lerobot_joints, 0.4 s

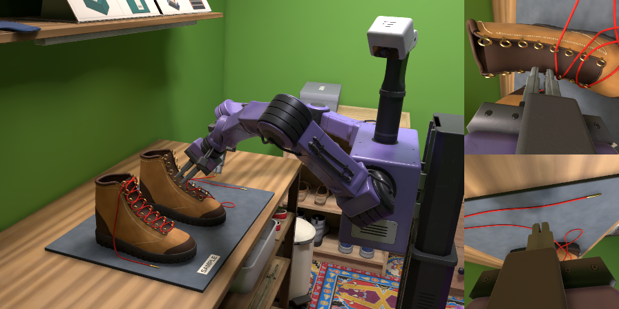R joints 93 43 90 78 -37 -93 150, 589 -156 71, -1 46 -89, -100 -2 0, 3. L joints 142 27 45 108 -78 -56 2, 594 115 146, 65 -2 -76, -76 2 -65, 12. Torso joints 601. Base. Camera 58 1267 671, 30 -89 -34, -94 -33 4
{"right_j1.pos": 93.5, "right_j2.pos": 42.7, "right_j3.pos": 90.4, "right_j4.pos": 78.1, "right_j5.pos": -37.3, "right_j6.pos": -93.4, "right_j7.pos": 150.3, "right_grip.pos": 3, "left_j1.pos": 141.8, "left_j2.pos": 26.7, "left_j3.pos": 44.6, "left_j4.pos": 107.9, "left_j5.pos": -77.7, "left_j6.pos": -55.7, "left_j7.pos": 1.7, "left_grip.pos": 13, "t1.pos": 601.4, "forward.pos": 0.0, "left.pos": 0.0, "turn_left.pos": 0.0}

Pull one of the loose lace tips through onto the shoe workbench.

{"right_j1.pos": 93.7, "right_j2.pos": 51.5, "right_j3.pos": 87.6, "right_j4.pos": 76.2, "right_j5.pos": -39.7, "right_j6.pos": -99.3, "right_j7.pos": 145.5, "right_grip.pos": 0, "left_j1.pos": 141.8, "left_j2.pos": 26.8, "left_j3.pos": 44.9, "left_j4.pos": 107.7, "left_j5.pos": -77.4, "left_j6.pos": -56.0, "left_j7.pos": 1.4, "left_grip.pos": 13, "t1.pos": 599.4, "forward.pos": 0.0, "left.pos": 0.0, "turn_left.pos": 0.0}
